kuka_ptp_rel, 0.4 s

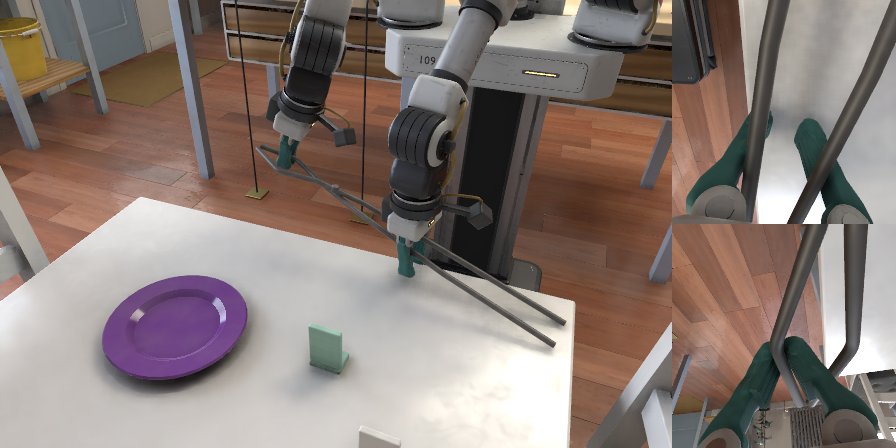R joints 0 38 -2 108 -29 39 -72, 457 -255 839, -2 -32 -95, 100 5 -4, 0. L joints -31 67 -12 68 14 47 94, 527 -21 755, -1 2 -100, 98 -21 -1, 18. Torso joints 619. Camera 1098 109 1227, -75 -33 -58, -39 92 -1

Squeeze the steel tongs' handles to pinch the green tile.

L: PTP_REL {A1 -1.18, A2 -1.44, A3 -1.19, A4 1.43, A5 -0.81, A6 -0.35, A7 1.02}
L: GRIP(18.0)
